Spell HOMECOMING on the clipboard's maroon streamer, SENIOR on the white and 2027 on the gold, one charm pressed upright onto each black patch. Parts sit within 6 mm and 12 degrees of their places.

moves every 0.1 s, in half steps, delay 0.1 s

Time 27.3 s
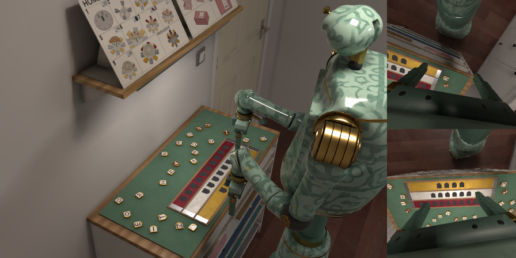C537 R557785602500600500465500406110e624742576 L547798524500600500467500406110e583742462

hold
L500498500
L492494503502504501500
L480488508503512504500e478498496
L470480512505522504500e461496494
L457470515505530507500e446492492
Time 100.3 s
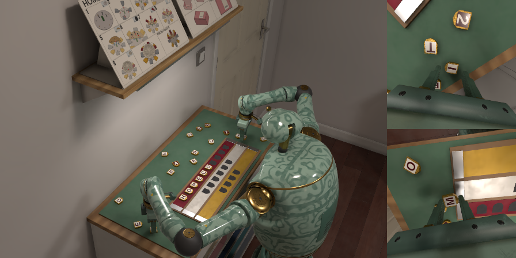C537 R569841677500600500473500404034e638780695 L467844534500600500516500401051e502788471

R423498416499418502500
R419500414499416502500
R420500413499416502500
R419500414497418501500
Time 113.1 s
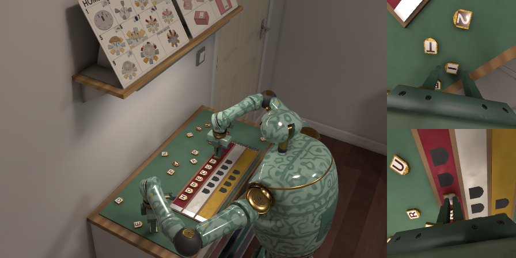C537 R538844648500600500588500452022e596784686 L467844534500600500516500401051e502788471

R415480459511438496514
R404494456512428497500
R398498453513422500500
R396498452514420502500
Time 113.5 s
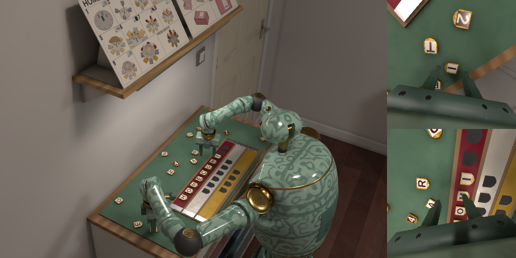C537 R520840640501600509600499495051e577786672 L467844534500600500516500401051e502788471

R396498452515420505500
R396500452514422507500
R396500452513422511500
R398502453510424511500
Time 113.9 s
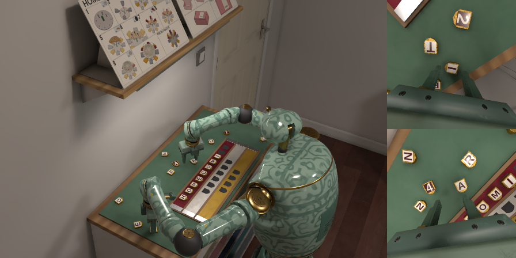C537 R498840630492598516586499550051e564793654 L467844534500600500516500401051e502788471

R413508460510432511500
R429514468508444511500
R460514483505468509500
R485510495
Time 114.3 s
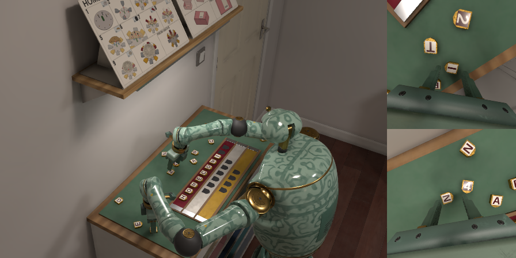C537 R481842622479597515556499583051e559798642 L467844534500600500516500401051e502788471

R497506501
hold
R500498500500500500500
hold
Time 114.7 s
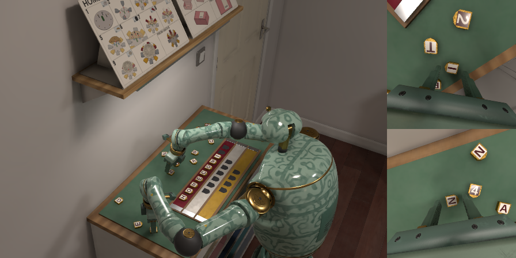C537 R480843621477596515555500584051e559799642 L467844534500600500516500401051e502788471

hold
R505514498
R508526497
R507528499
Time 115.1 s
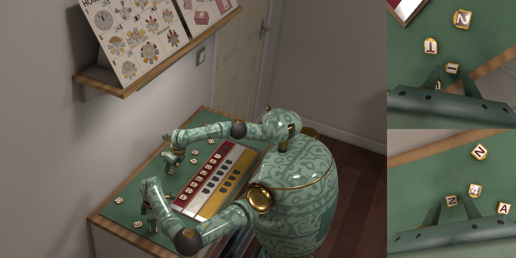C537 R481845621477596515555500584051e559800643 L467844534500600500516500401051e502788471

R505522498
R503512499
hold
hold
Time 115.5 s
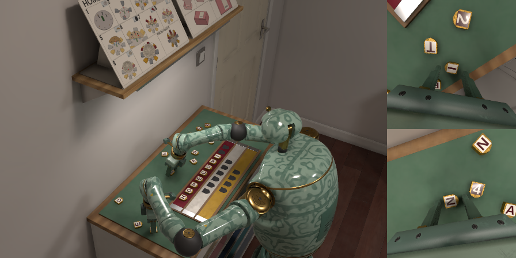C537 R481849621477596515555500584051e560802643 L467844534500600500516500401051e502788471

R501500498500500500460
R500500500500500500460
R502498501500500500460
R502498501
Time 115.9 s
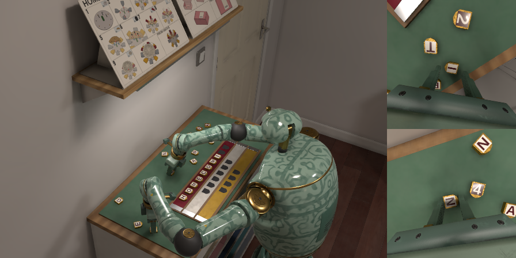C537 R481849621477596515554500584034e560802643 L467844534500600500516500401051e502788471

hold
hold
R501476498 L474482525499514506500
R505454503500502500500 L448470553499532511500
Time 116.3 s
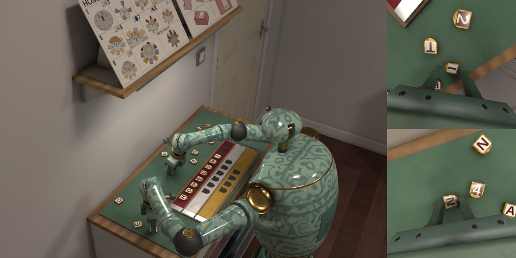C537 R482848621477596515555500584034e560801643 L465843536499600500512500401051e501787473

R532452520500522500500 L427476573499544515500
R565466540500546500500e526470566 L417490580500550518500
R593482556500564500500e539464585 L412496586502552519500
R606494565499572497500 L412498586505554518500
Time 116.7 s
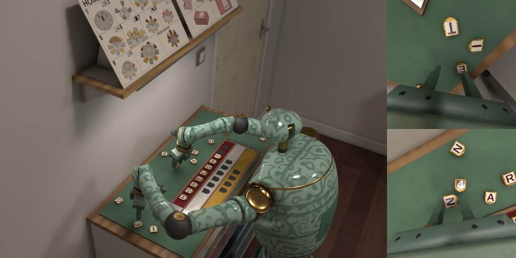C537 R493840628481596521576501565034e564795655 L448840552488599502478499402051e492783489

R614498568499578497500 L411498588507554517500
R615500569499580497500 L412500586509552518500e475510579
R615500569499580497500 L424506574510546516500
R615500569499580497500 L439512557509538513500
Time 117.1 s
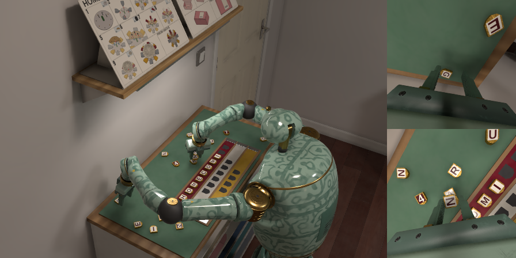C537 R516840642494596527599501516034e577786671 L430841569481597513445500417051e487785506

R616500567499580497500 L464516534505522509500
R613500566500578496500 L487512514
R599502557500568496500 L499504502
R582504546501556498500
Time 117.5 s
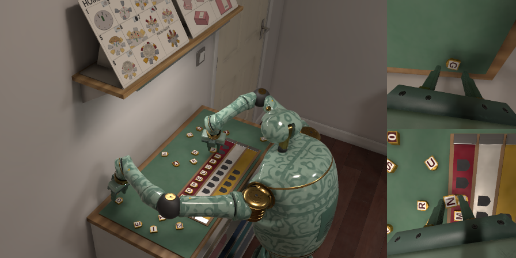C537 R538840656510596525593500463034e592777682 L426843574479596517437499422051e486788510

R549508528501534498500
R519510511
R502508501
hold
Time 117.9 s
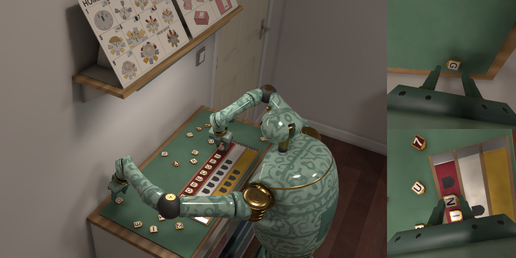C537 R544842659514596524586500450034e596776685 L426844573478596517437499422051e486788510

hold
hold
hold
R501514498
R503530499
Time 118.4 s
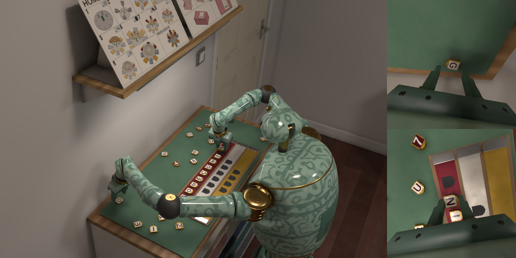C537 R544843659514596524586500450034e596777685 L426843573478596517437499422051e486788510

R503530499
R501518498499500502510
R501504498499500502509
hold
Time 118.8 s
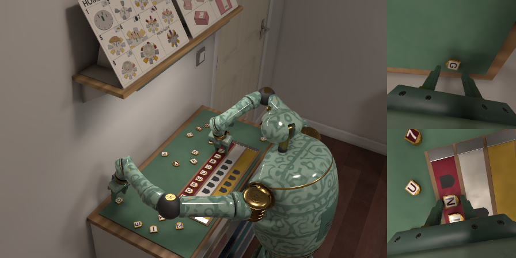C537 R544848659514596524586500450043e595780685 L426843573478596517437499422051e486788510

R500500500
R500498500
R501486498
R503476499
R502482501
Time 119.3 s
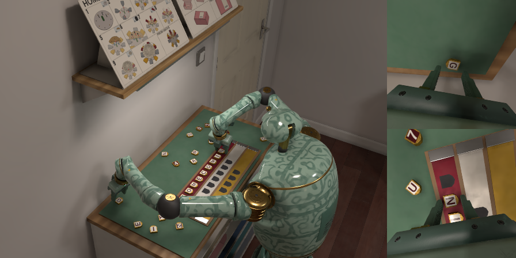C537 R544845659514596523586500450043e596778685 L426843573478596517437499422051e486788510

hold
hold
R501498498
R501498498500500500466
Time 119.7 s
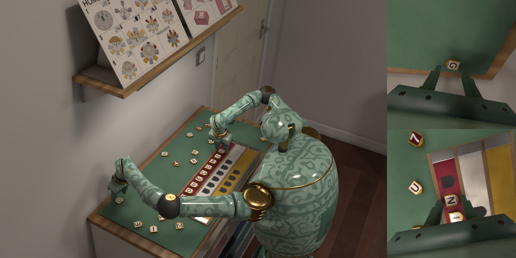C537 R544845659514596523586500450043e596778685 L426843573478596517437499422051e486788510

hold
hold
hold
hold
R501504498
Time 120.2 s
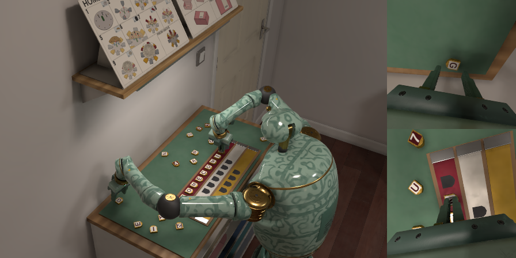C537 R544845659514596523586500450008e596778685 L426843573478596517437499422051e486788510

R501510498
R502514501
R502510501
R502510501
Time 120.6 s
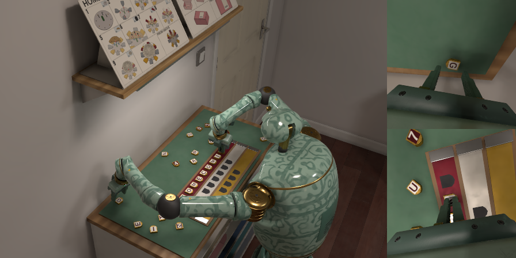C537 R544846659513596523586500450008e596779685 L426843573478596517437499422051e486788510

hold
hold
L503514499
L504526497
L504528497
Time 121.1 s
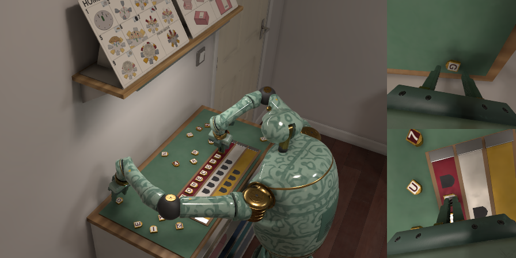C537 R544846659513596524586500450008e596779685 L426846573478596517437499422051e486789510

L503522499
L500512500
hold
hold
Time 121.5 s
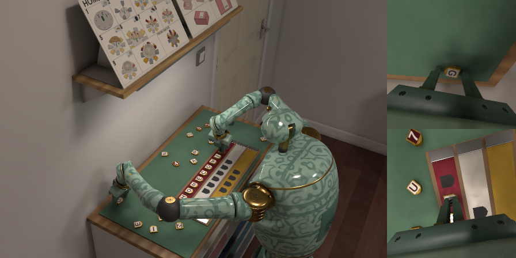C537 R544846659513596524586500450008e596779685 L426849573478596517437499422051e486791509

L500500500500500500460
L500500500500500500460
L500498500500500500460
hold
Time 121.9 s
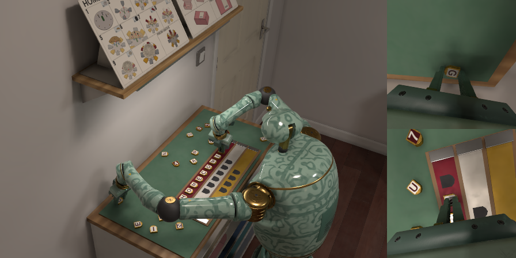C537 R544846659513596524586500450008e596779685 L426849573478596517437499422034e486791509

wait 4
L501500503
hold
hold
hold
R502492501 L500476500
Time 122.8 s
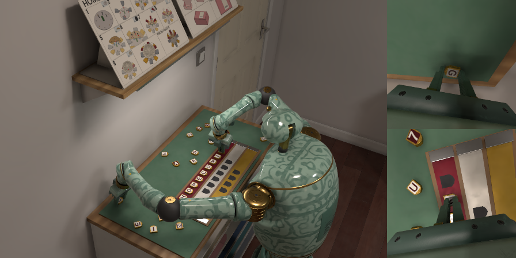C537 R544846659513596524586500450008e596779685 L426849573478596517437499422034e486791510

R497474505500502500538 L505454504500502500500
R475464524490512506500 L531450524500510500500
R449468542480522515500 L562464546500518500500
R426484562472532522500 L586482566500528500500e500484504
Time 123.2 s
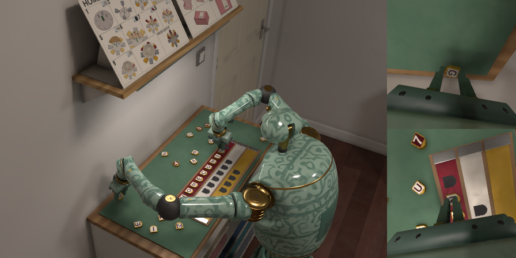C537 R541841662512598518583500445008e597778686 L430841576479596518434499425034e486787509

R414496572470536525500 L599496576501532498500e498484517
R411500575470538530500 L604500579501534498500
R411498575471538533500 L606498580501534498500
R410500576474538536500 L608500579500536500500
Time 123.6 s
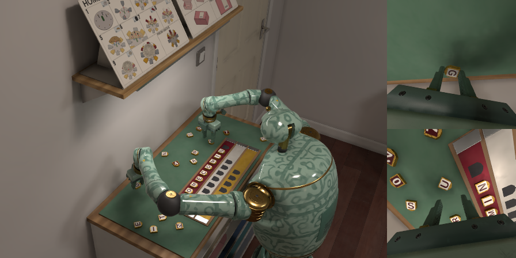C537 R523840677496600495567499425046e597786687 L450840592483596523418499442034e486784513

R412502575478538536500 L606502580498534499500
R421508566482534533500 L608500581501534498500
R437514552486528529500 L606498580501534498500
R461516530493516519500 L606500580501534498500
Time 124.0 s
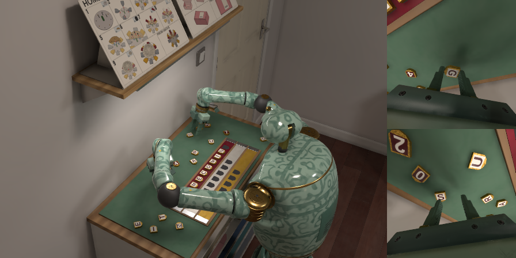C537 R506841691471594483546499411046e592794685 L473840609489596526407499464034e485784525

R486512511 L604500579500534500500e510494576
L606500580500534500500e515492579
L605498577500534500500
L606498580501534498500
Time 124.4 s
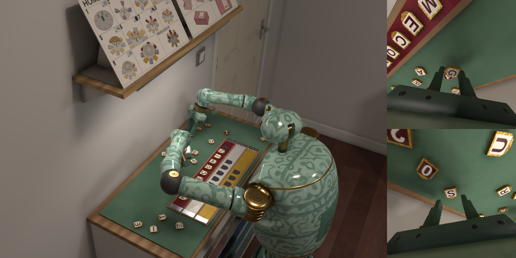C537 R503843694465592483542500409046e592795685 L495840626496596527401499488034e489783542

L604498579503534499500
L604500579503534499500
L604498579502534501500
L606498580500534500500
